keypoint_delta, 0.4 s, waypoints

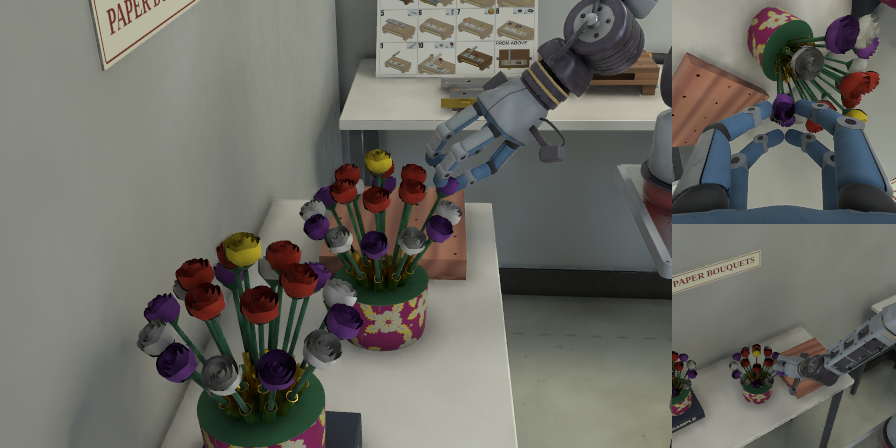R 121 406 909, -73 68 6, -55 -53 -65, 23, tips 18 -19 146, 18 19 146, -18 8 142, -18 -8 143. Camera 575, -2 47 88, 100 5 0

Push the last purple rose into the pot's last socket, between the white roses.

R503466493506505507493493492t500493500i500507500m500511502r500489502
